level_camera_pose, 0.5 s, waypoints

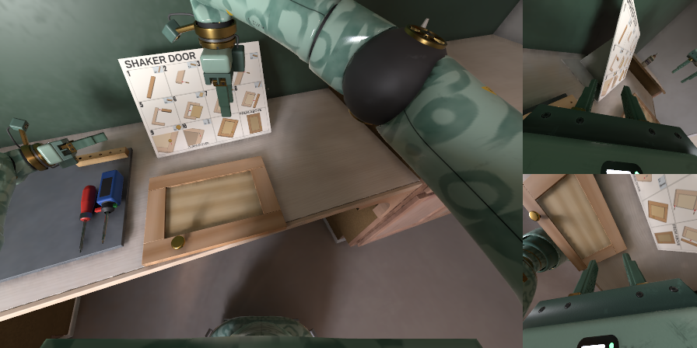R -77 256 392, -1 100 -1, -1 1 100, 45. L -462 386 425, 74 12 66, 62 -49 -61, 44. Base. Head 0 53. Camera 1273, 0 80 60, 100 0 0
R481564348499600499499501600045 L384596356574512566562451439044 B500500500 E500500

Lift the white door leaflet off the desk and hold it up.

B462603405
